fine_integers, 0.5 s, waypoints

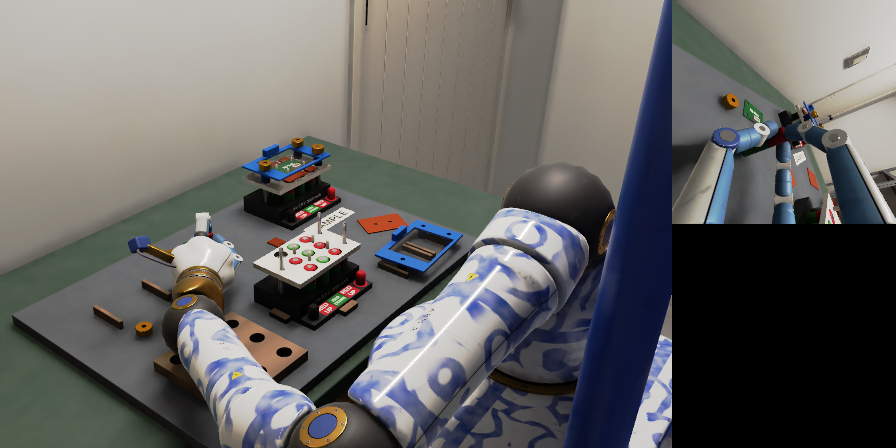R 559 34 86, 69 -72 -9, -60 -63 50, 13, tips 0 -17 146, 9 4 143, -15 8 146. Base. Camera -161 666 630, 53 -70 -48, -79 -61 2
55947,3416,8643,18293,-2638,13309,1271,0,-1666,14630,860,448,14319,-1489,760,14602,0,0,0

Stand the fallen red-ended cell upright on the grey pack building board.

55928,3341,8074,18314,-2634,13297,0,0,-770,14233,721,274,14213,-789,-91,14127,-10,5,0
